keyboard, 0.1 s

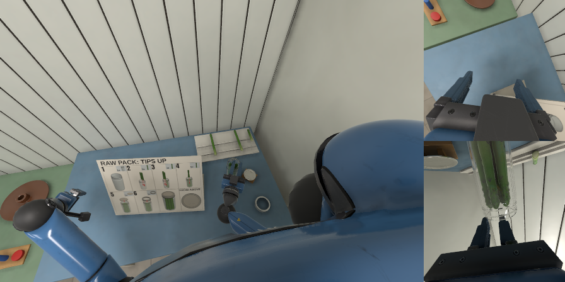R 119 684 366, 27 0 96, -96 0 27, 23. L -536 642 170, -37 87 33, 42 -16 89, 94. Base. Camera 830, 0 80 60, 100 0 0

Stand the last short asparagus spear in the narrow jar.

R> a3 r6 s10
